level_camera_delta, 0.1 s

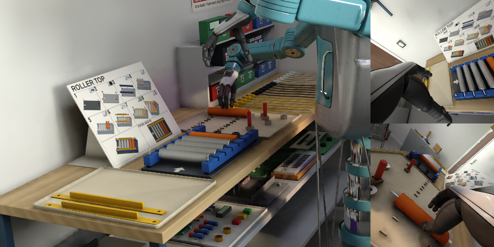R 126 571 2352, -8 99 -13, -50 -16 -85, 38, tips 15 20 124, 21 73 125, 4 74 125. L 99 287 1713, 0 100 0, 100 0 0, 96, tips 15 12 123, 21 -106 124, 4 -106 125. Base. Camera 623, -2 26 97, 100 8 0

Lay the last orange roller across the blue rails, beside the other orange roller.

R499520500500500500499t500500500i500500500 L500500500 B500500500
